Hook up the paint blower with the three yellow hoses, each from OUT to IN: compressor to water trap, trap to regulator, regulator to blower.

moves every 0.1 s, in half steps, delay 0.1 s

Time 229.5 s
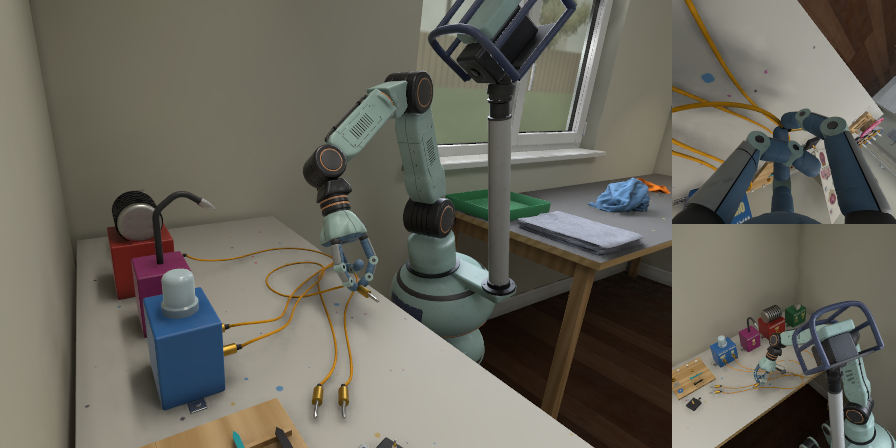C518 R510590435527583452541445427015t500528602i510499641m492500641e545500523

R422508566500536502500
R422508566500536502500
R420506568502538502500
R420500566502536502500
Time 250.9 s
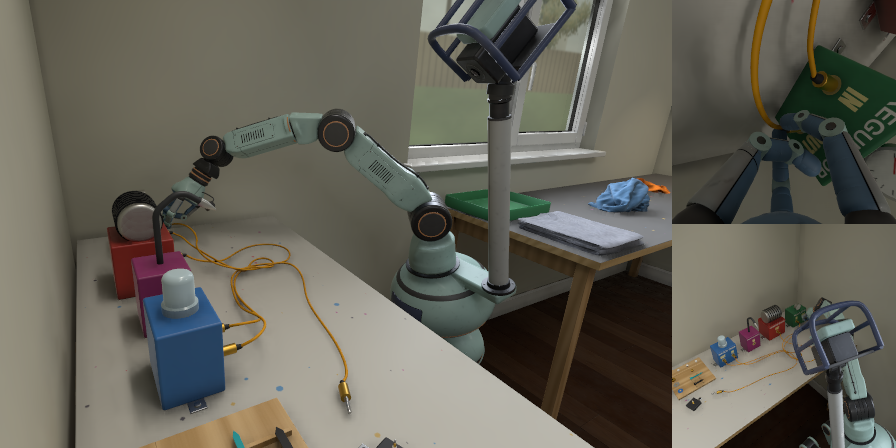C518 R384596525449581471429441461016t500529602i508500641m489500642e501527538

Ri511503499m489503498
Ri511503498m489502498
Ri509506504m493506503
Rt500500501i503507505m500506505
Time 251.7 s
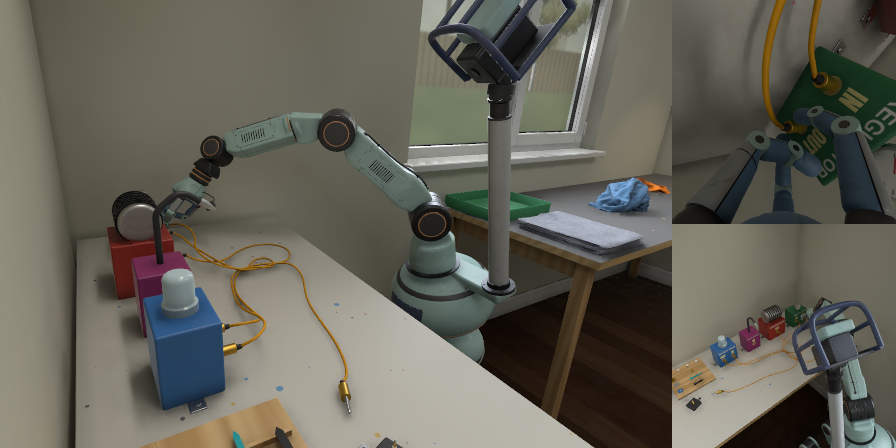C518 R384596525449581471429441461032t500529602i519510647m481510646e501527538

Ri499500500
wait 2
R509484503
R523464502500498500500
R542452487500492500500
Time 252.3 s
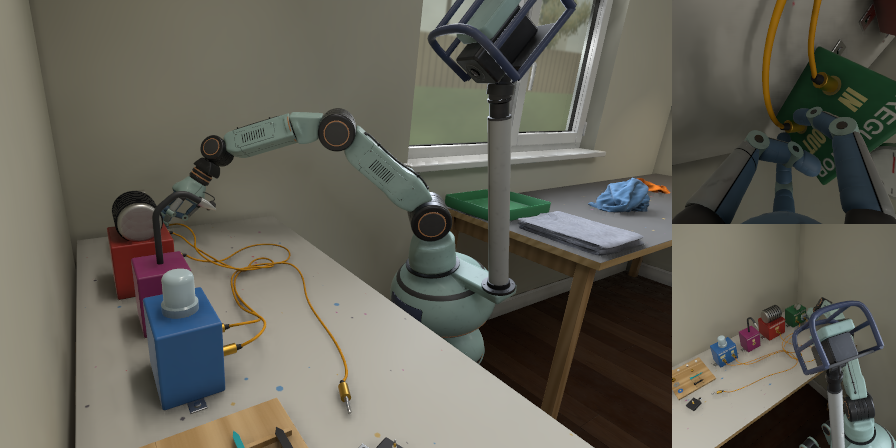C518 R385594525449581471430441461031t500529603i518510646m482510647e503524538

R557452466502488500500
R564468443502484498500
R565486424500480498500
R563500417500478498500
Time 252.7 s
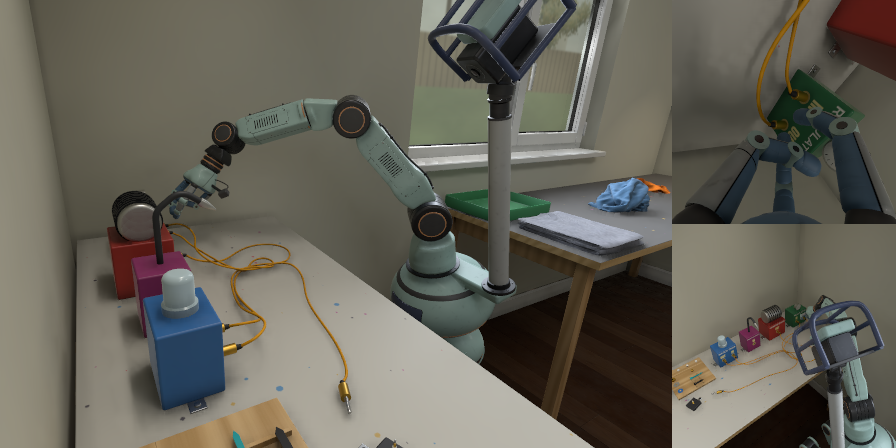C518 R398586516452581467434441453031t500529602i518510646m482510647e514514534

R563506415502478498500
R559510415502480498500
R561510413500480498500
R561508415500478498500
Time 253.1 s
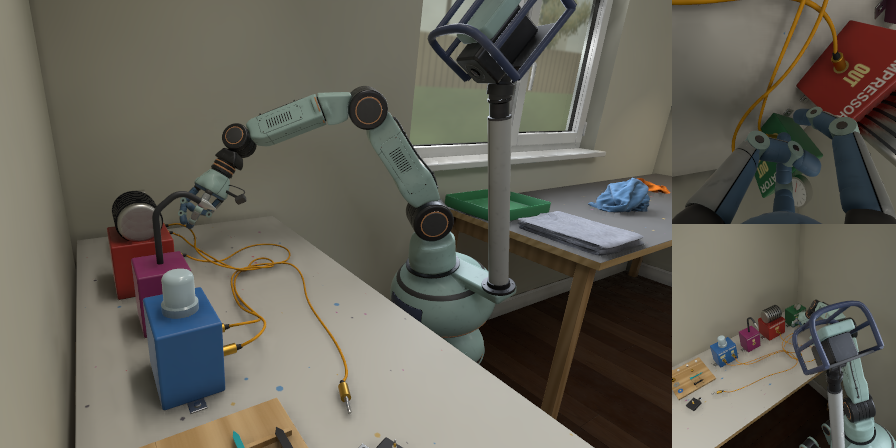C518 R413587498458582460441442443031t500529603i518510646m482510647e522509529

R563506415500478498500
R563504417500478498500
R565502416500478498500
R567502416500480500500
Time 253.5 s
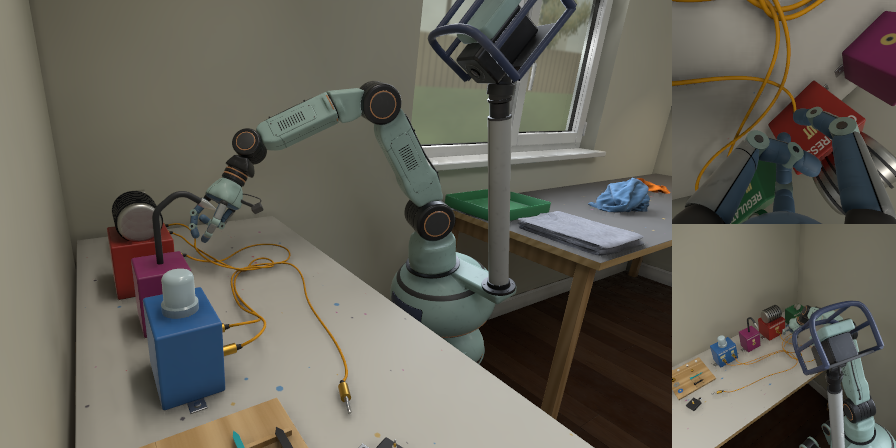C518 R427588480466582454451443434031t500529602i518510646m482510647e529506526

R567500416500480500500
R566500418500478498500
R564498419500478498500
R566498418500480498500
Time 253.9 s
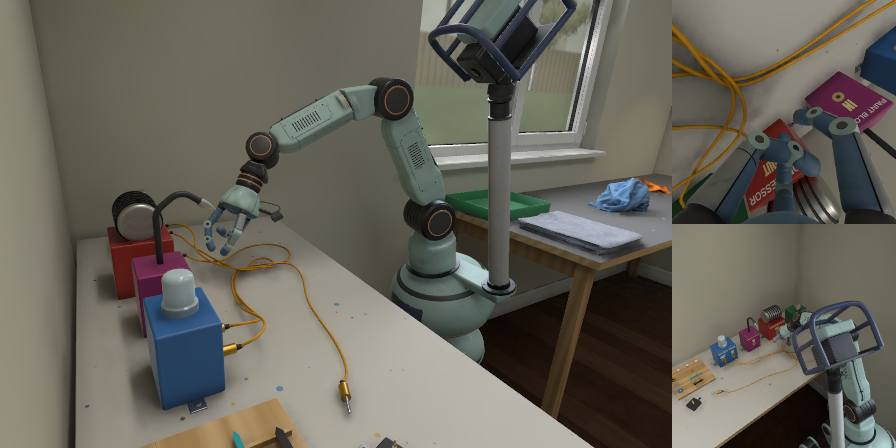C518 R443588461473582450462443427031t500529603i518510646m482510647e534504523

R566500420500480500500
R567500416498478500500
R566500418498478498500
R566502418500480498500
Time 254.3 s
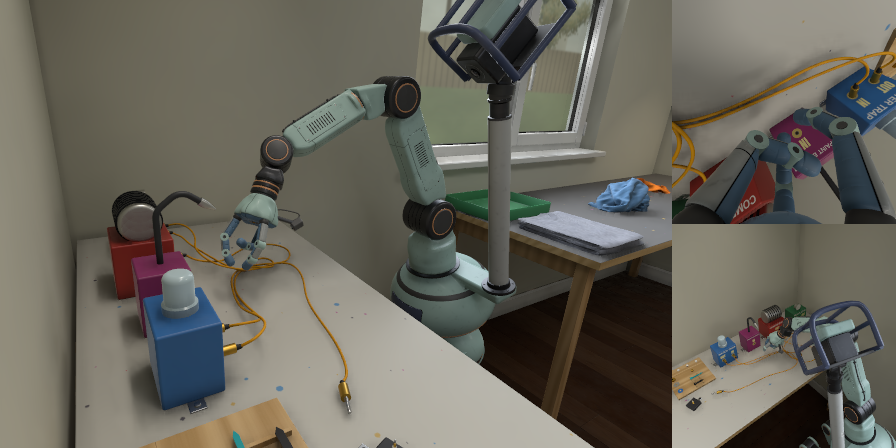C518 R458588444481582446474443422031t500529603i518510646m482510647e537504521

R565502414500480500500
R565502414500478500500
R565504416500478498500
R563506417498480498500
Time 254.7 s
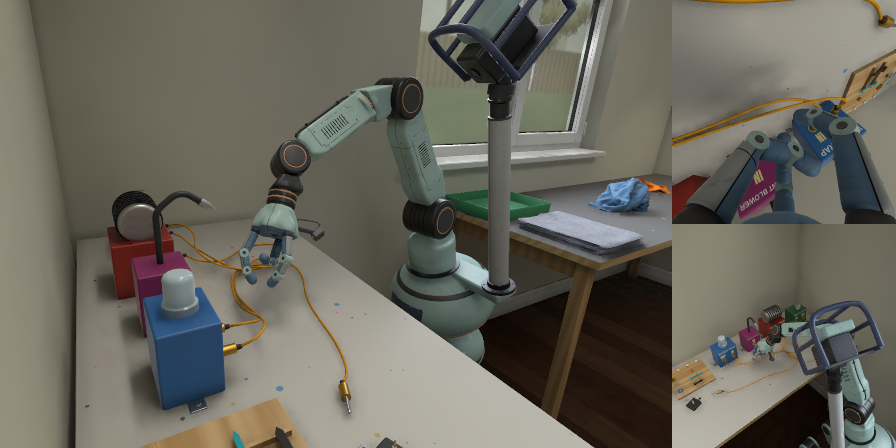C518 R473589426490583445486444419031t500529602i518510646m482510647e537505516

R565504414498478500500
R565504416500478500500
R565506416500480498500
R565506416498480498500
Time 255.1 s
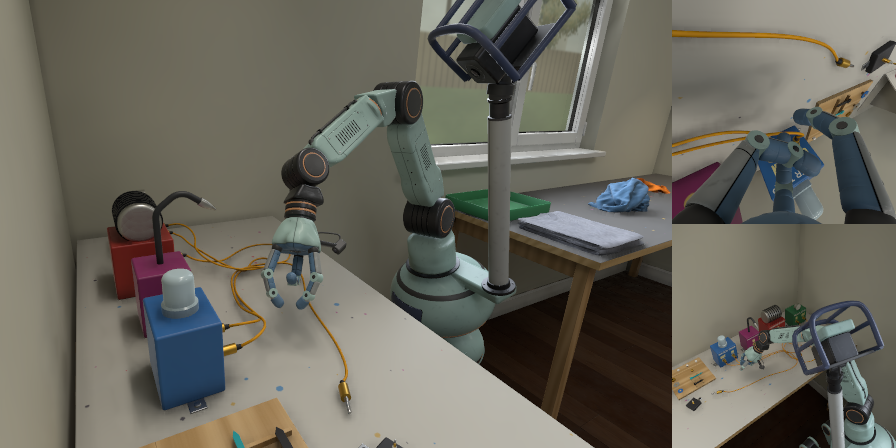C518 R488590408499583444499444417031t500529603i518510646m482510647e536508508

R565506416498480500500
R559504425500482500500
R548504437500484500500
R539504451498486500500
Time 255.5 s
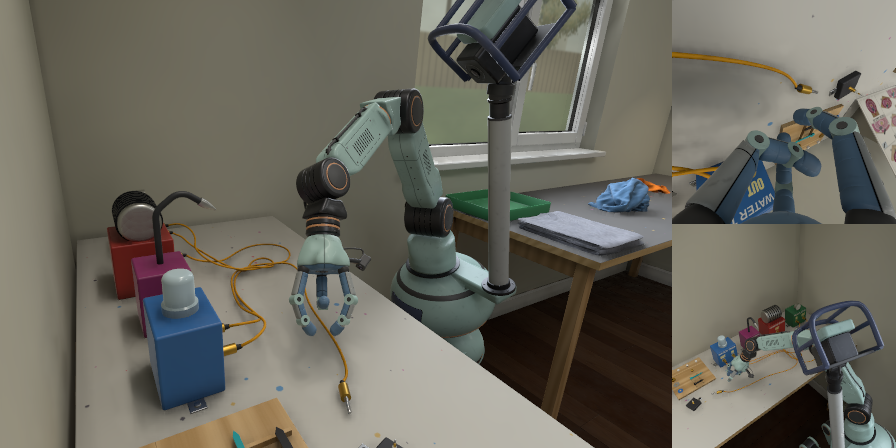C518 R502591392507583444510444418031t500529602i518510646m482510647e536513498

R527502467498492498500
R514500484498496498500
hold
R500500500500500500500
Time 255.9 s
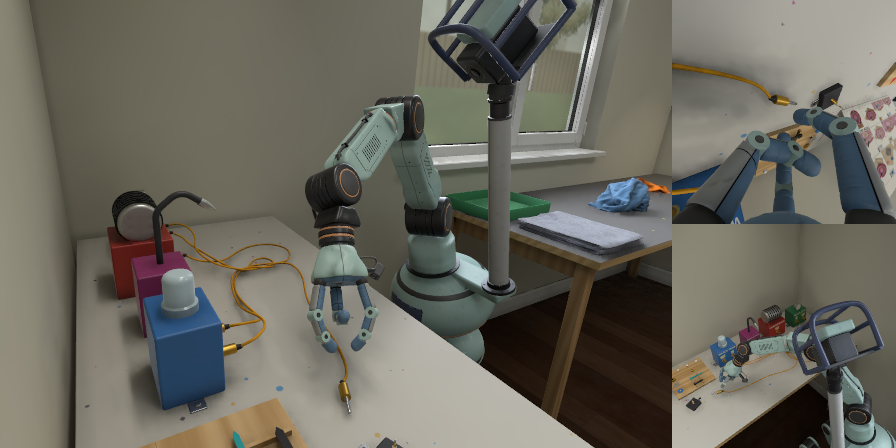C518 R507592385510582444514443419031t500529603i518510646m482510647e536515495

hold
hold
R499518496
R499540492
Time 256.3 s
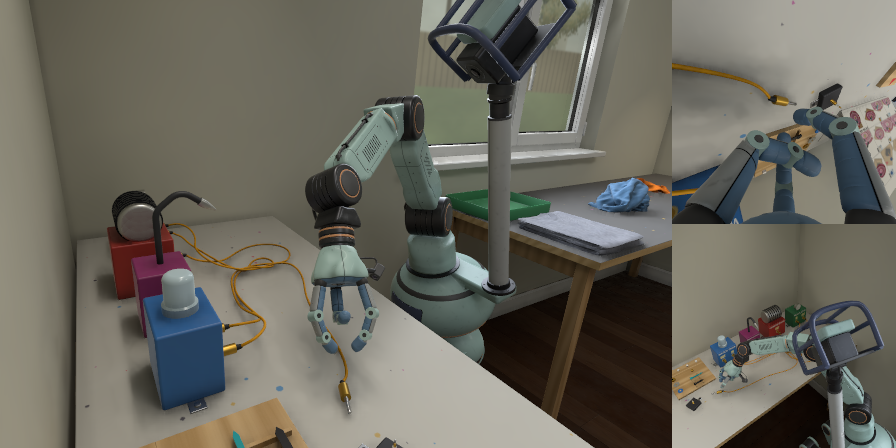C518 R507592385510582444514443419031t500529602i518510646m482510647e536516495

R498556490
R499560494
R499548496
R500534498
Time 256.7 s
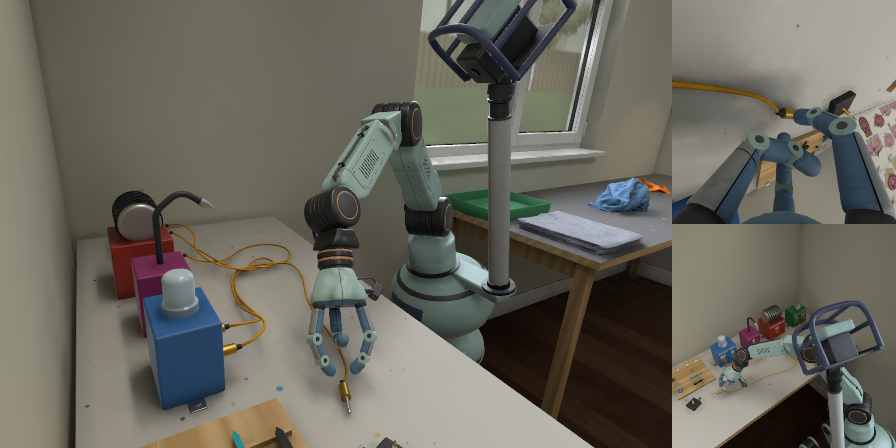C518 R507604384510582444514443419031t500529603i518510646m482510647e534519491

R500516500
hold
hold
hold
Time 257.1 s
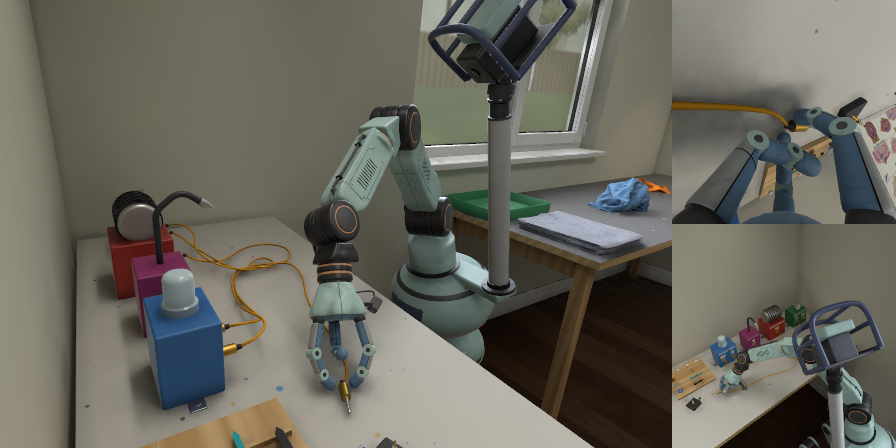C518 R507607384510582444514443419031t500529603i518510646m482510647e534520490

Ri492496500m508495500
Ri481489489m520489489
Ri480489488m520489488
Ri481489487m519489487
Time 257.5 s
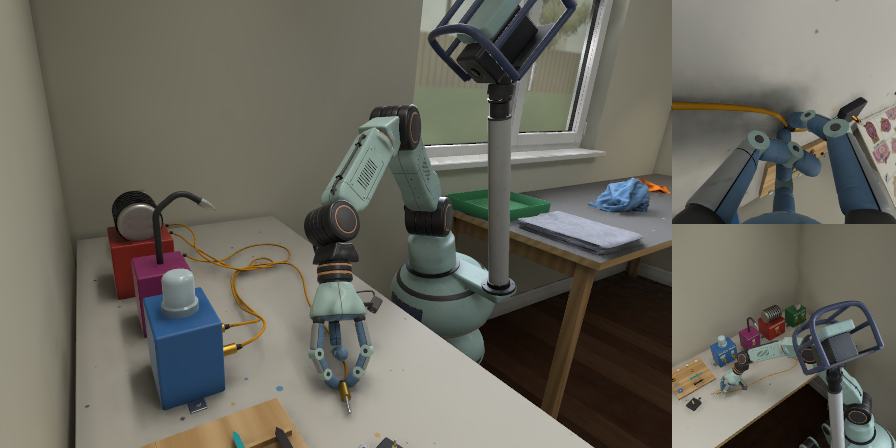C518 R507607384510582444514443419016t500529602i510503642m491503643e534520490

Ri480493486m520492486
Ri479496486m521496486
Ri479498486
R500502500t500500499i479499487
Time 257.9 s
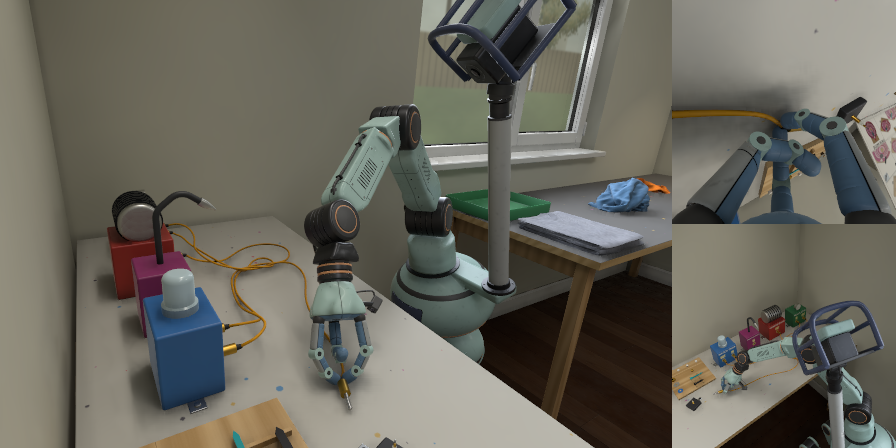C518 R507607384510582444514443419015t500529603i509499641m492499641e534520490

hold
hold
R500482500
R498460502500502500500
R491434510500508498500
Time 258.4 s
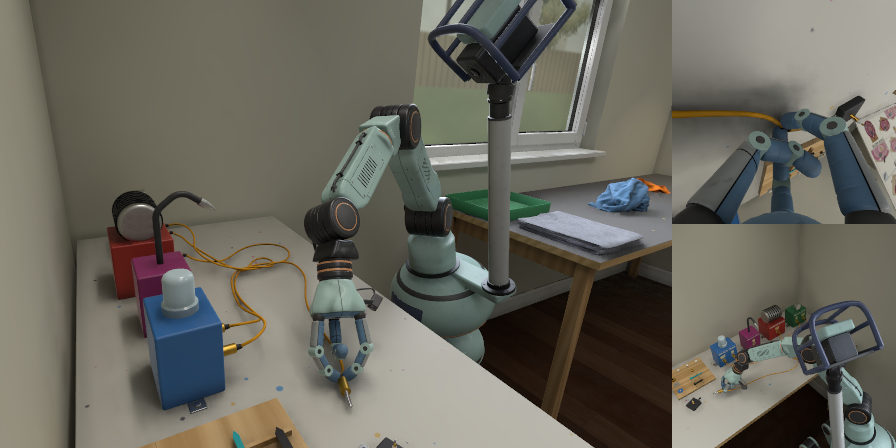C518 R507603384510582444514443419015t500529602i509499641m491499641e535519492

R481422519497514496500
R467440536497522494500
R458468550497530492500
R450490555496534490500
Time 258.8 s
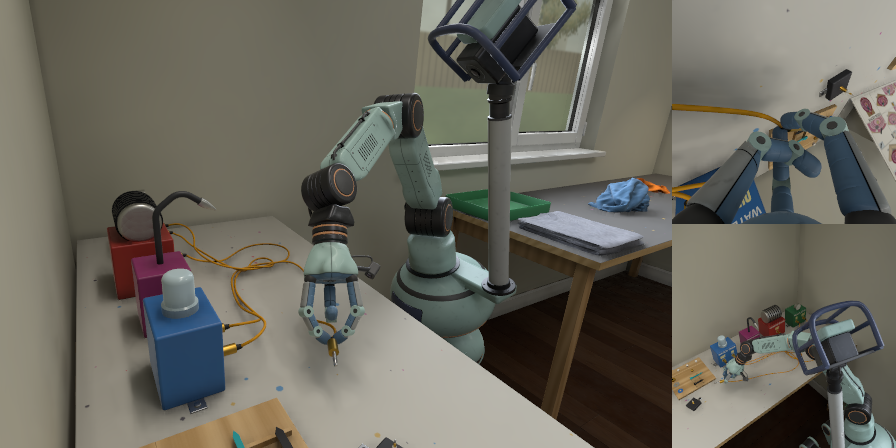C518 R500590391504581441498441419015t500529602i509499641m491499641e536512500

R449504557496534490500
R447508557496534490500
R447502559496536490500
R445496562499534492500
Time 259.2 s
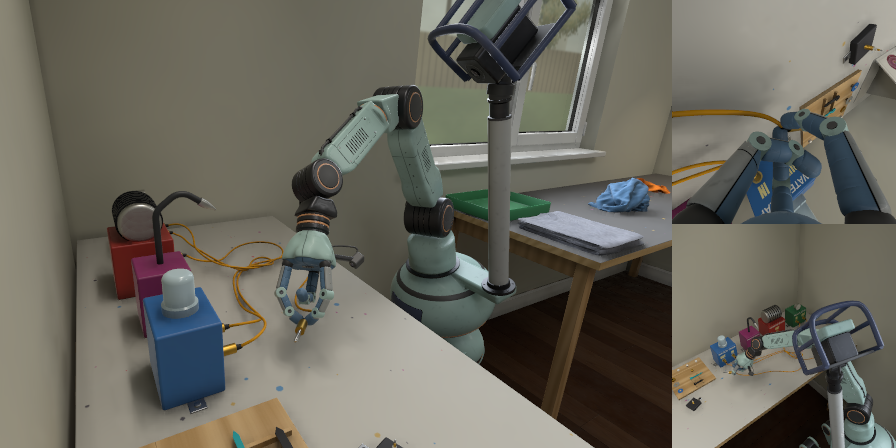C518 R488591403494579439473440425015t500529602i509499641m491500641e536509507

R443488562497534492500
R443484562496534490500
R444482566496534490500
R444484564497534492500
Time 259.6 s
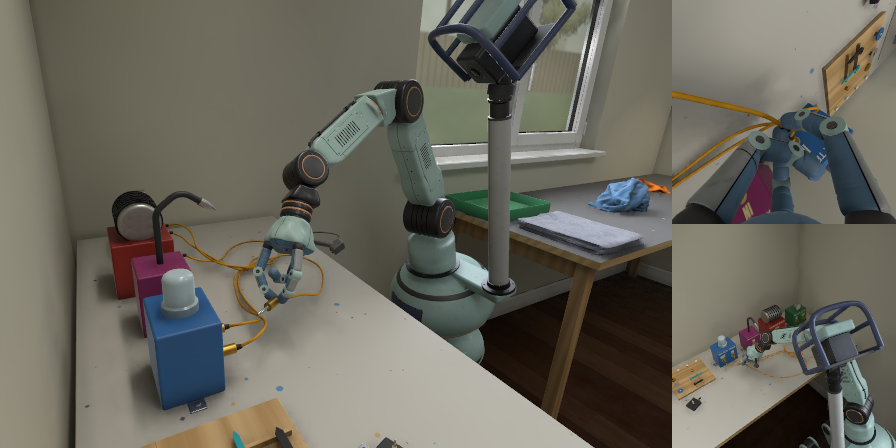C518 R475588417484578440451441436015t500529602i509499641m491499641e537505514

R444488564497536492500
R446490564495534493500
R446494564494534491500
R443494562494536491500
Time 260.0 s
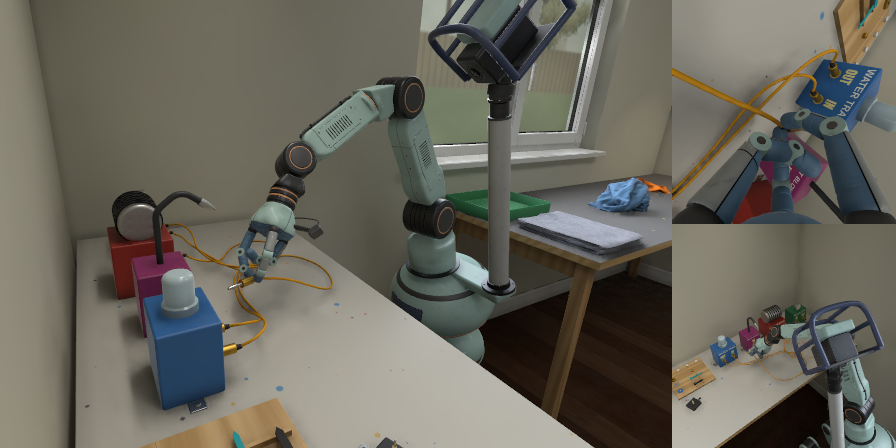C518 R462586430474577442432443454015t500529602i509499641m491500641e538504519

R445496560497534492500
R452496551497530492500
R456496542497526494500
R467498532497520496500
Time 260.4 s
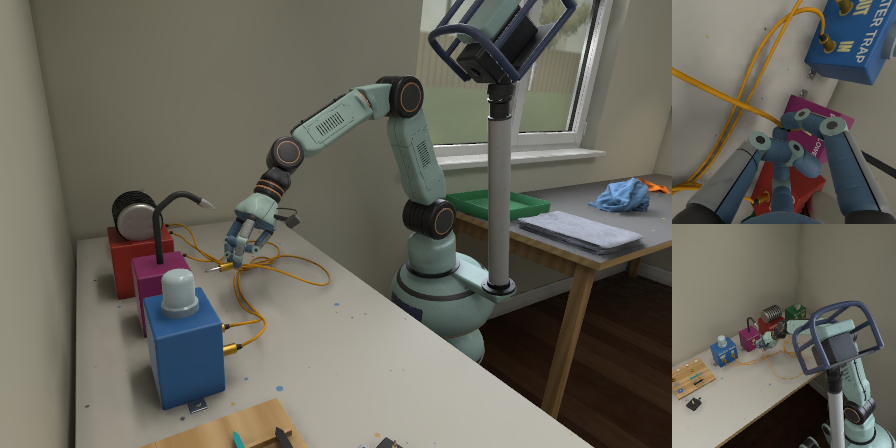C518 R451585441466578447420446472015t500529602i509499641m491500641e537503521

R477498522497514496500
R487498510500508498500
hold
hold
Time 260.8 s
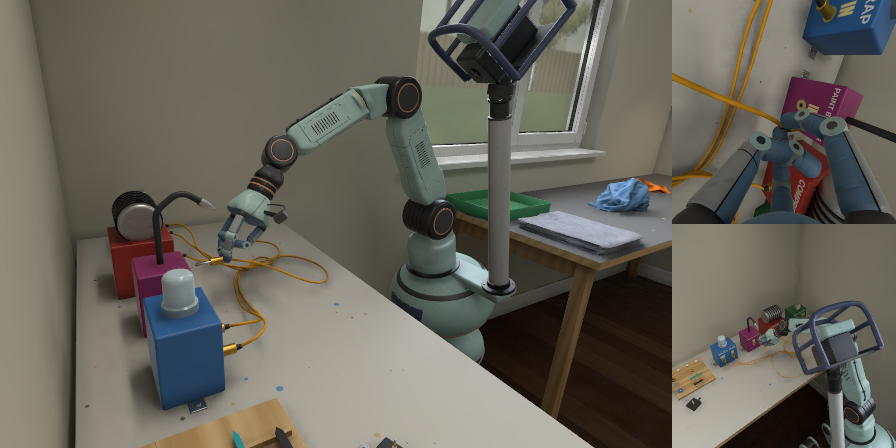C518 R447584444464578449418447478015t500529602i509499641m491500641e537504521

hold
R503516495
R507532491500500502500
R506546485
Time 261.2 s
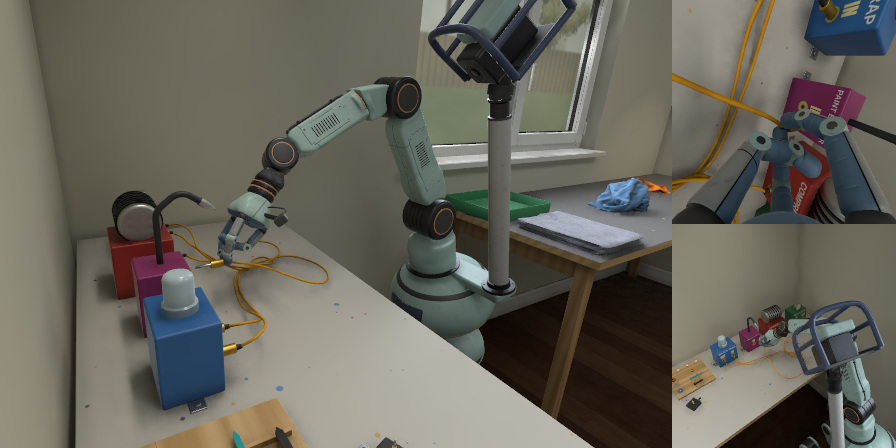C518 R448588443463578449418447478015t500529602i509499641m491500641e536504520

R503552481498502502500
R495542481
R487522484
R484510488
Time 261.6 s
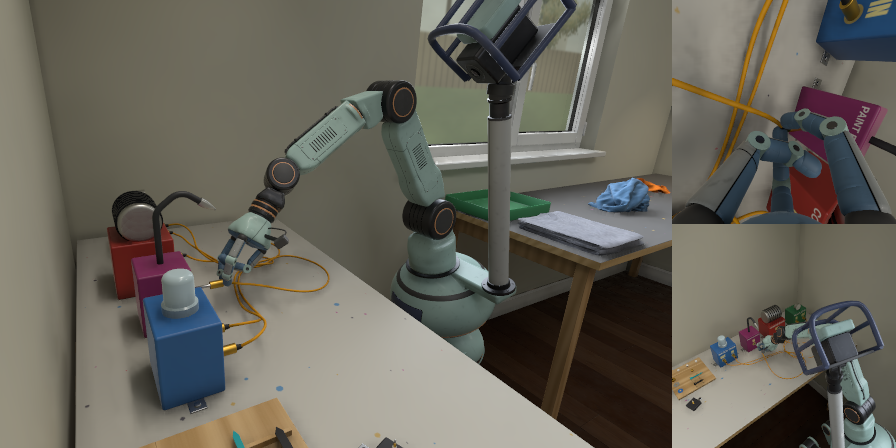C518 R447596439462577449418446479015t500529602i509499641m491500641e532507516

R486502490
R489500494
R489498494
hold
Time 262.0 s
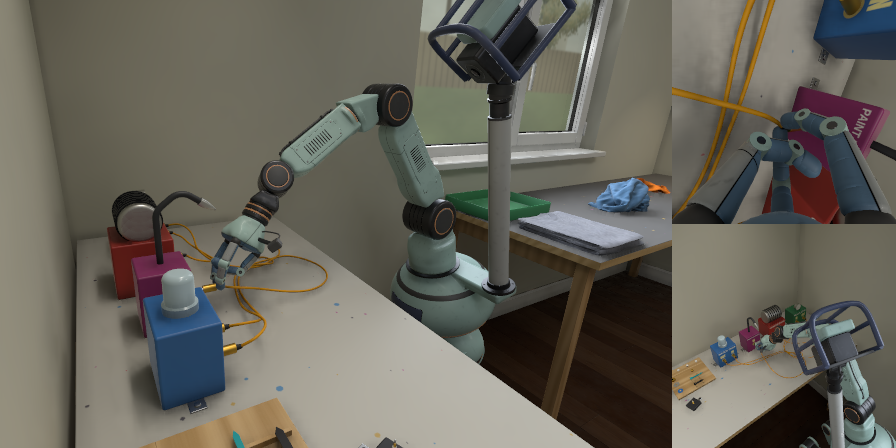C518 R444596437462577449418446479015t500529602i509499641m491500641e530509515

hold
hold
R491500495
R484500490
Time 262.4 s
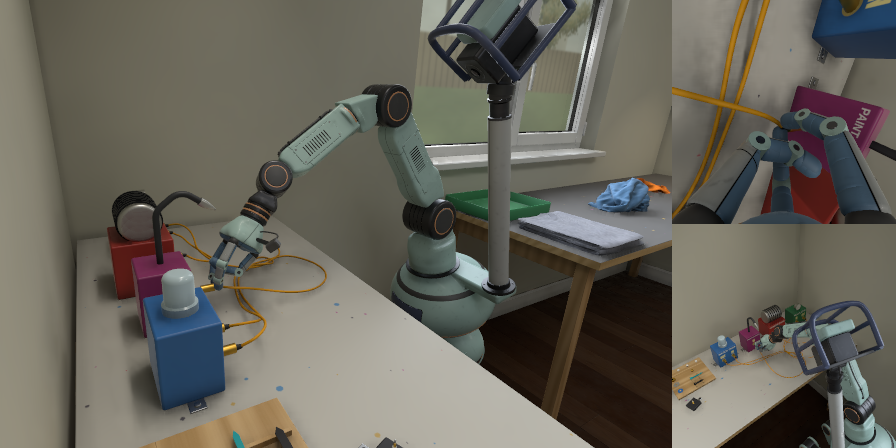C518 R443596437462577449418446479015t500529602i509499641m491499641e529509514

R478502487
R473498486
R469500483
R469500483
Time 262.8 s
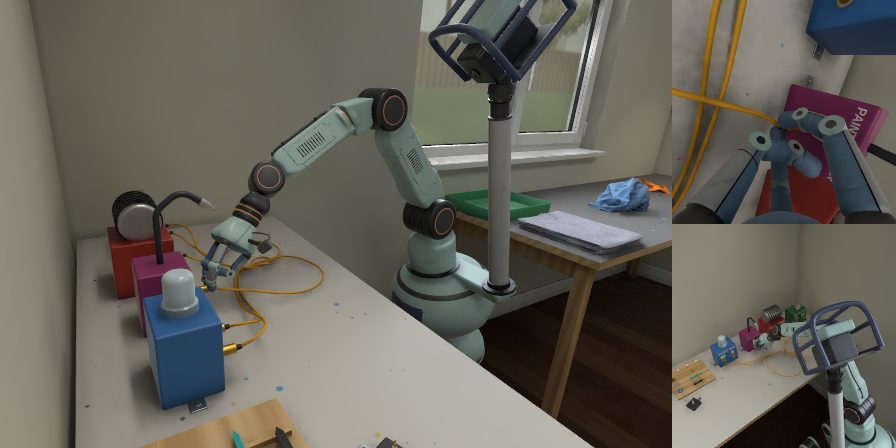C518 R440596434463577449418446479018t500529602i509493638m491494638e526512512

R466502481
R462504478
R466504479
R471504483i485507495m516506495
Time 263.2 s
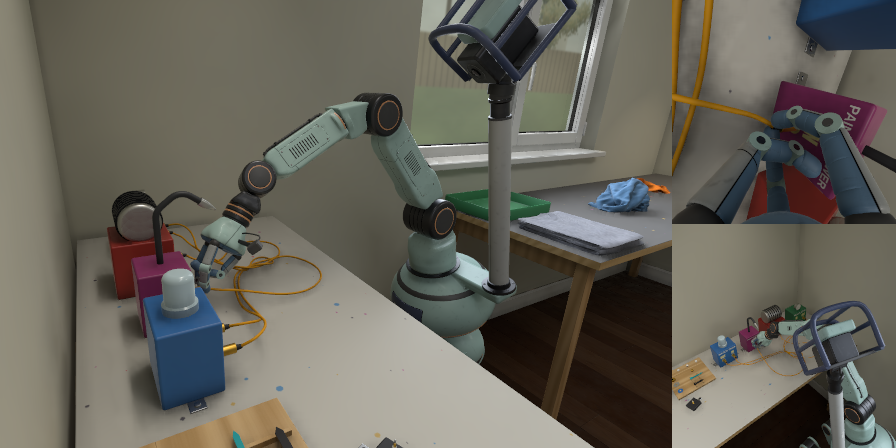C518 R436596432463577449418447479024t500529602i508487635m490487635e523515510

R480504487t500500501
R493506495m516509497
R506506501
R515504506
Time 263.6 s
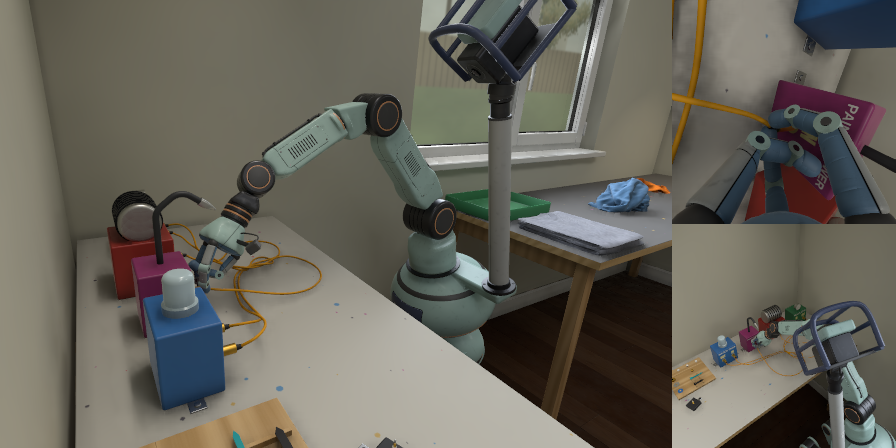C518 R436596433462577449418446479022t500529602i509488636m491489636e524514511

R517504507
R515502508t500500499i484502492m516501492
R511502506i483499490m517498490
Ri483498490m517497490
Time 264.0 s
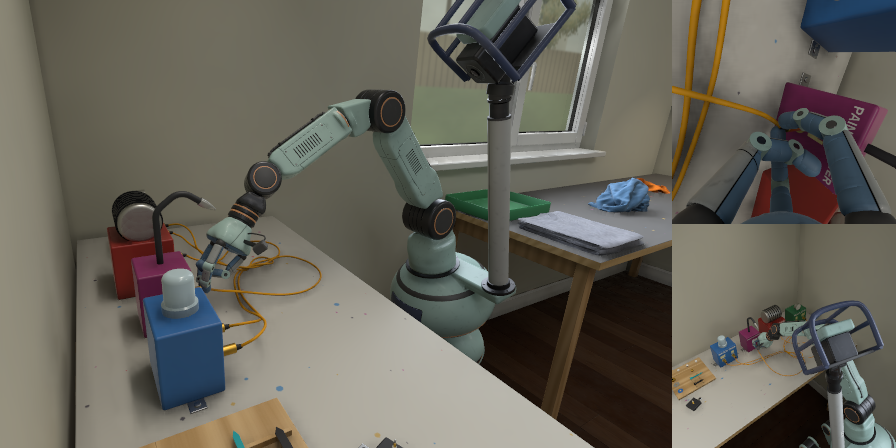C518 R438596434462577449419446479015t500529602i509497640m491498640e526512512

Ri483499490m517498490
Ri483500491
Rt500500501i505504502m495504502
Ri510505499m490504499
Ri511503499m489503499
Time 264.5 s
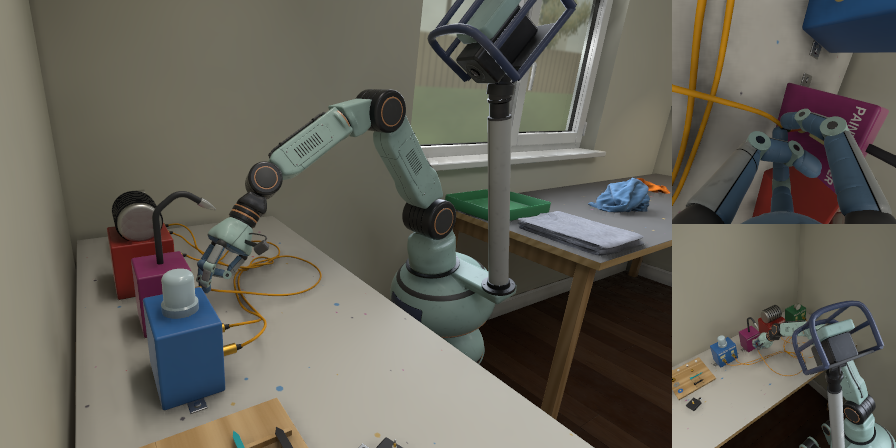C518 R439597434462577449418446479017t500529602i511500641m490501641e526512512

Ri511504498m489504498
Ri507507504m493507504
Rt500500499i501507505m498507505
Ri496504504m503504504
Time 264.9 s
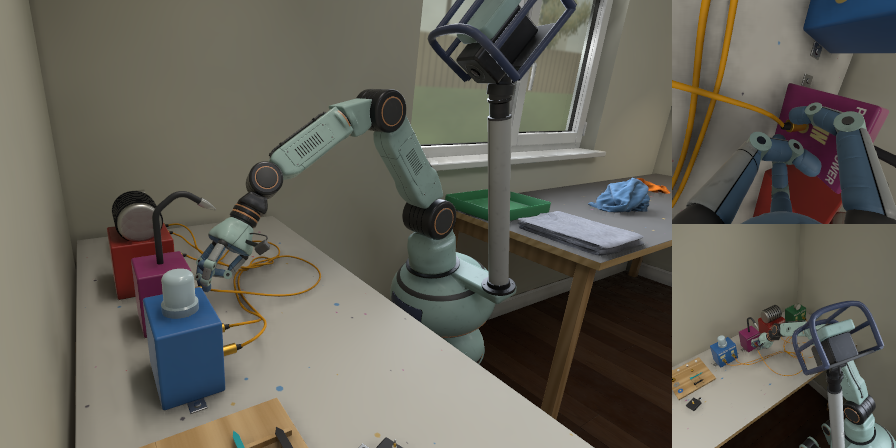C518 R439597434462577449418446479033t500529603i522506642m479506642e526512512

Ri496502503m503502503
Ri497501502
Ri499501502m501501502
Rt500500501
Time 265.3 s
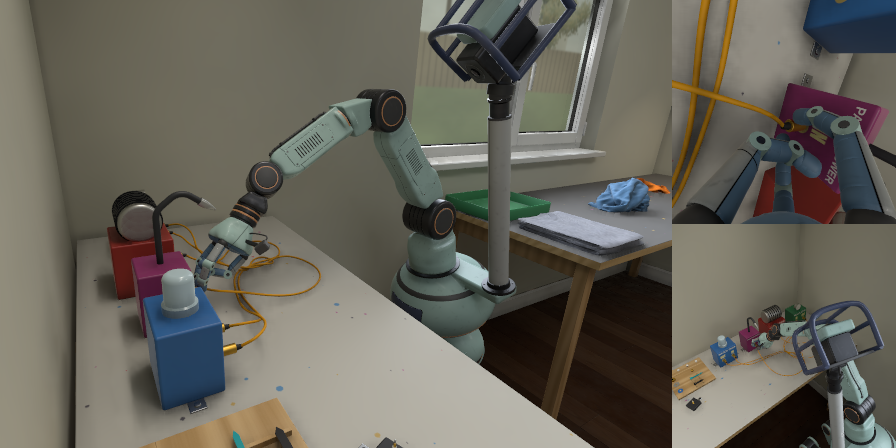C518 R439597434462577449418446479031t500529602i519510646m481510646e526512512

hold
hold
R506486509t500488521i499500500m502500500
R513468518t500453541i509506500m491506500
R529452530t500433540i519512500m481511500
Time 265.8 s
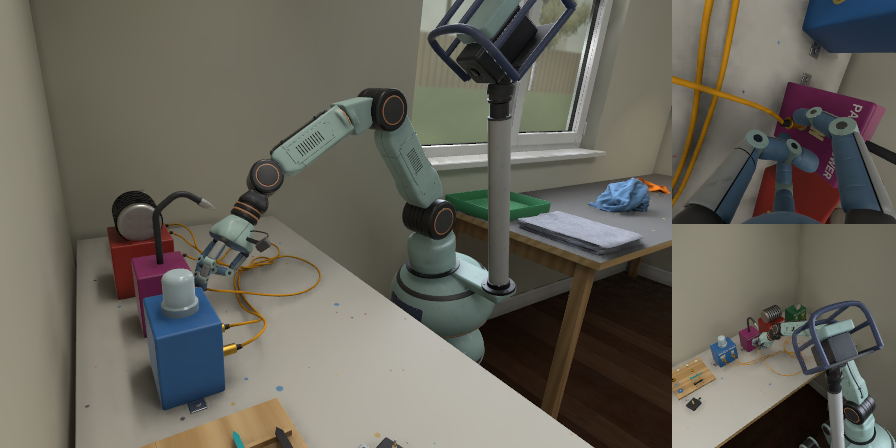C518 R440593436462577449419446479024t500517622i519511647m481511647e529510514

R544444535t500434525i529517500m471517500
R559440539t500453508i527515500m473516500
R569442539t500471501
R577446536
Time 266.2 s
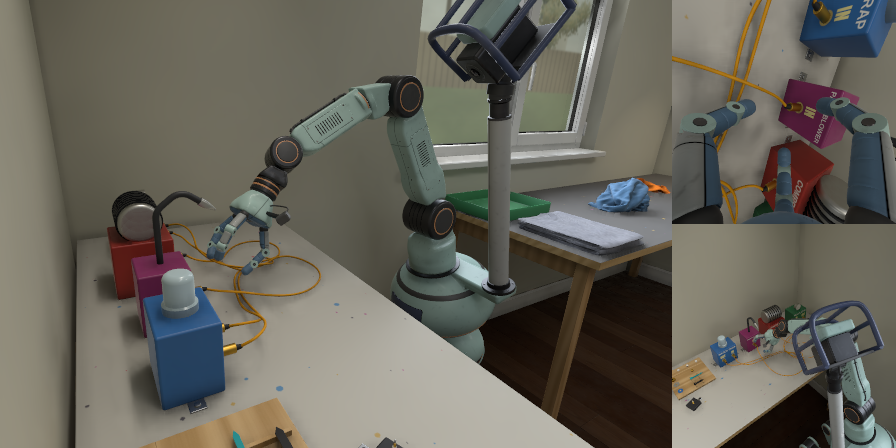C518 R452581445462577448419446479093t500447648i548528647m452528647e542501524

R576452532
R570458529
R559466525i501501500m499500500
R544474519
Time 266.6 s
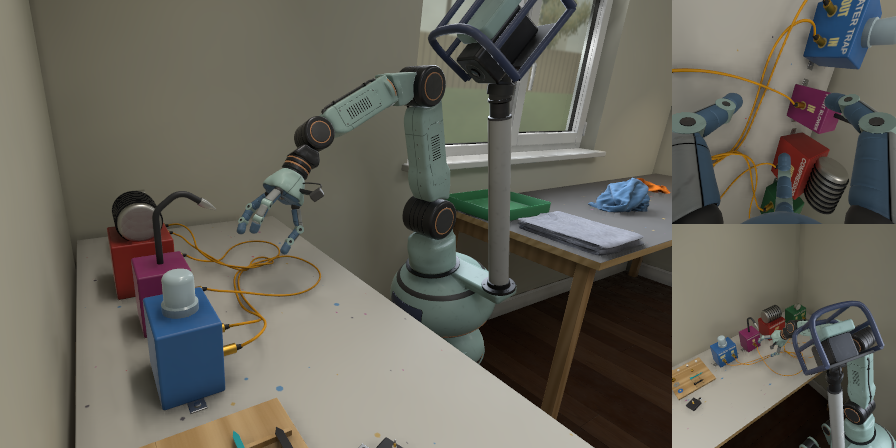C518 R467572452462577449419446479103t500440647i551529647m449530647e556496534

R531480513
R515492506
R504498501
hold
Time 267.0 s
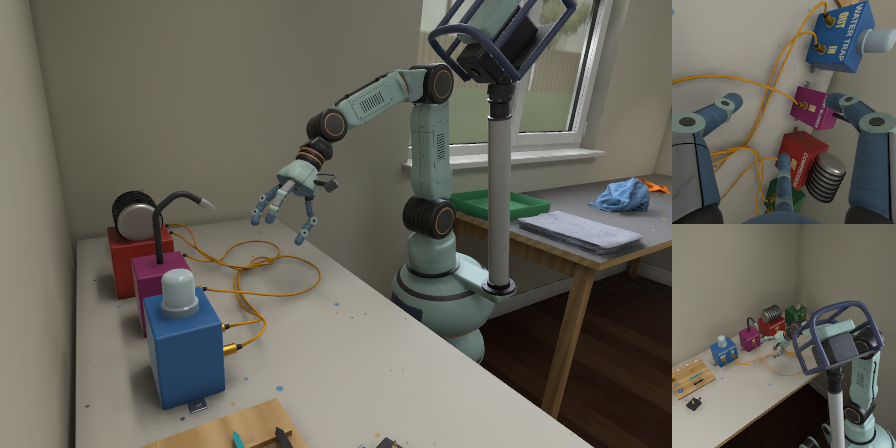C518 R471569454462577449419446479103t500440647i552530647m448530647e560495537

hold
hold
hold
hold
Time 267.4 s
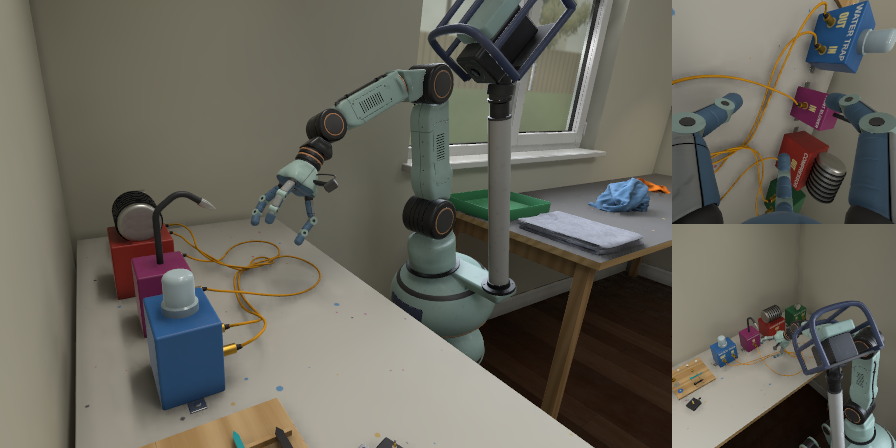C518 R471569454462577449418446479103t500440647i552530647m448530647e560495537

hold
hold
hold
hold
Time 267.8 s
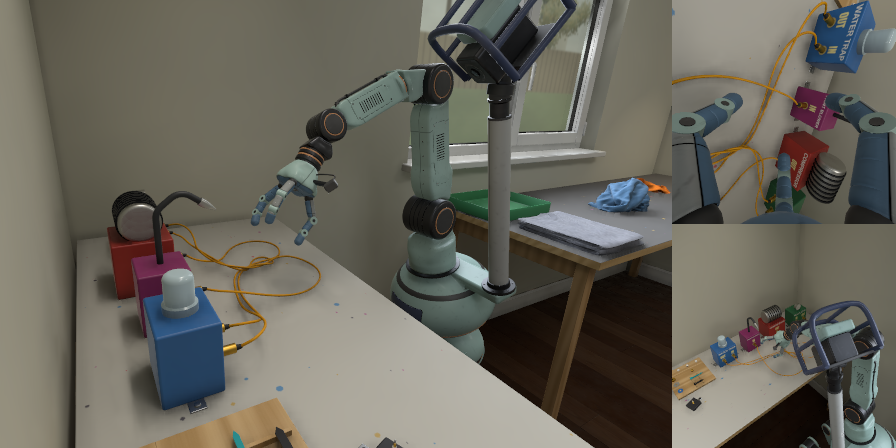C518 R471569454462577449418446479103t500440647i552530647m448530647e560495537

done
